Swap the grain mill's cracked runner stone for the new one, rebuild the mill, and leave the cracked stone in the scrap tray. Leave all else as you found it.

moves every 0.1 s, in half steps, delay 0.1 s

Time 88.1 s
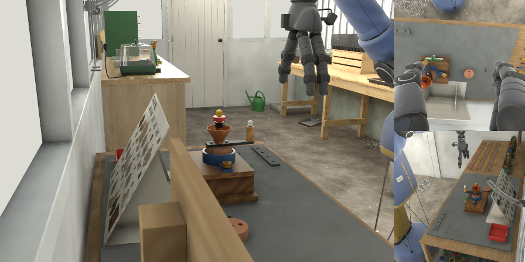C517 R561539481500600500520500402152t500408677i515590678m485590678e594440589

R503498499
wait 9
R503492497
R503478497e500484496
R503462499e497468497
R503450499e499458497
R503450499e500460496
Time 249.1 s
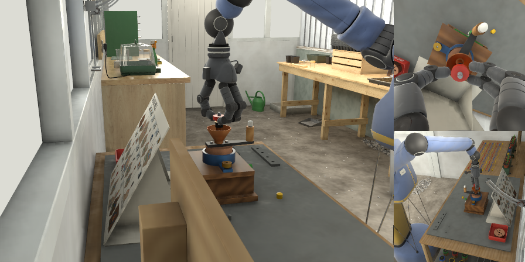C517 R515571514500600500574500433035t500470658i515528660m485528660e554449612

R503498499499398502500e519474486
R503498497500398500500
R503496497500398500500e521472480
R501496496498398499500
R503496499498396499500e523472481
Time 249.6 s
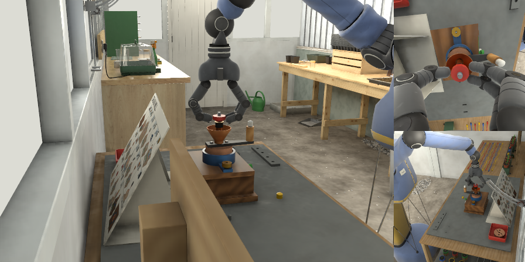C517 R515571514500600500598500522035t500470658i515528660m485528660e560441607

R503498499499396502500
R503496499499398502500
R505496498500398500500e523474475
R505496498500398500500
R504498500500396500500e527474470
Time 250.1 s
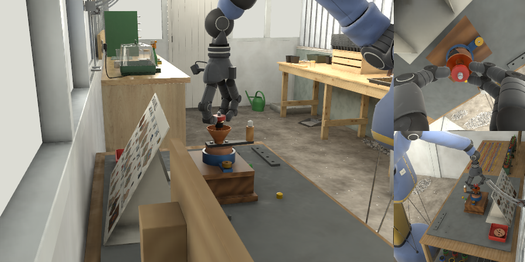C517 R515571514500600500538500592035t500470658i515528660m485528660e567432601

R504498500498394499500
R503496499497396501500
R502496501499402502500e507492488
R502496501500406500500e497504497
R503498499500406500500e494508500
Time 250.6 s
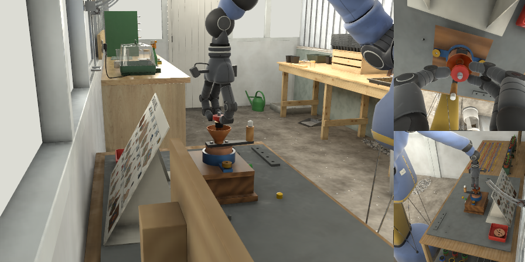C517 R516571514500600500447500585035t500470658i515528660m485528660e572428596

R503498499500406500500e494506500
R505496498500422500500e490508504
R504496500500446500500e483514510
R502498501500470500500
hold
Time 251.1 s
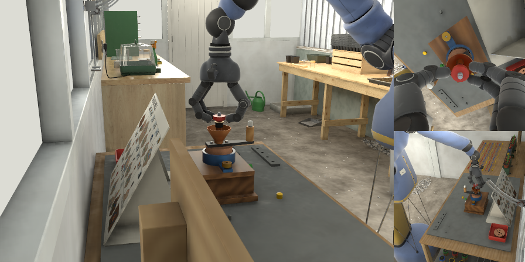C517 R516571514500600500405500532035t500470658i515528660m485528660e571429598

hold
hold
hold
R503498499500504500500t500505500i500495499m500495500e486516509
R503498499500506500500i500495499e479522515
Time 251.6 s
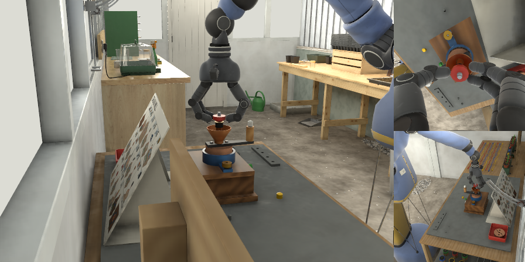C517 R516571514500600500405500530035t500471658i515528660m485528660e570429599

R503498499500508500500i500495500e477522515
R503496499500514500500t500498500i500495500m500495500e477522515
R503498499500524500500i500499500m500495500e471530519
R503498499502540501500t500501499m500499500
R503498499502566501500t500506498i500498499m500498499
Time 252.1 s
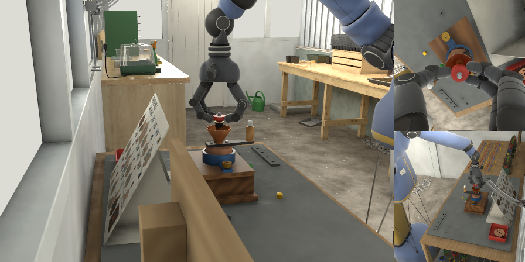C517 R516571514500600500411500545028t500472659i515523660m485521660e565435604

R503498497500588500500t500509497i500495498m500497498
R503498497500600500500t500509496i500494497m500495497
R501498498500602500500t500509496i500492497m500493497
R501498498502602501500
R503498499502602501500t500508497e477532510
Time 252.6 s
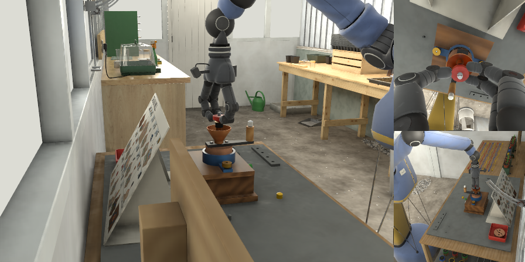C517 R516571514500600499474500597025t500475658i515522659m485521659e557444609

R501498498500602500500
R503498499500600500500
R503498499501600498500e477534510
R503498499501602498500
R503498499502602501500
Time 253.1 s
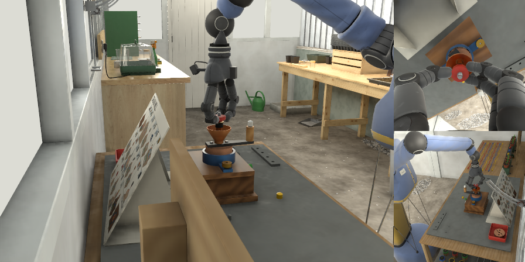C517 R515571514500600500563500578025t500475658i515522660m485521660e552452613

R503498499502602501500e482532508
R503498499500600500500
R503498499500600500500
R502498501500600500500e483530504
R503498499500598500500
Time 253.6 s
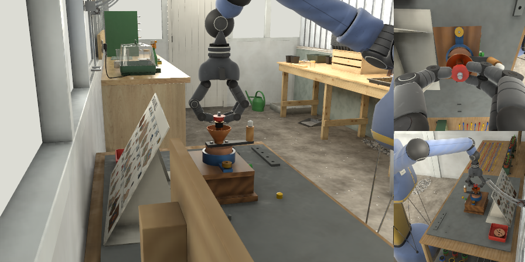C517 R515572514500600500600500495025t500475658i515522660m485521660e548459616

R503498499500598500500
R503498499501596498500e485528500
R503498499501596498500
R503498499502598501500e488524502
R503498499502598501500
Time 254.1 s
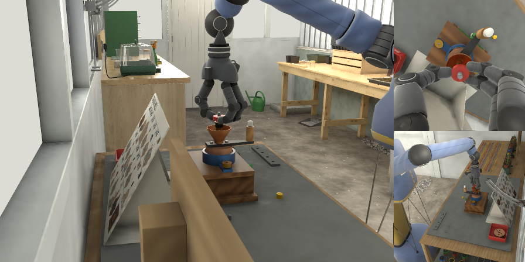C517 R515572514500600500557500418025t500475658i515522660m485521660e544466618

R503498499500596500500
R503498499500598500500e488526504
R503498499500594500500e492516499
R503498497500590500500e504492495
R503498499500588500500e504492495
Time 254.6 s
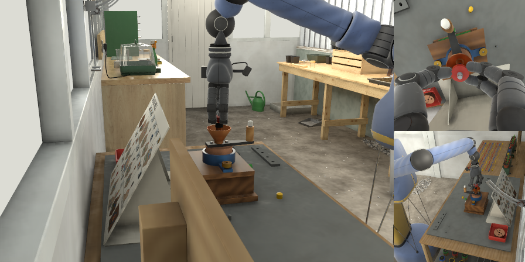C517 R516572514500600500472500404024t500475658i515522660m485521660e543469619

R503498499500590500500
R501498498500594500500e490520498
R503498499500584500500e496508499
R503498499500560500500e504490495
R503498499500534500500e506486496
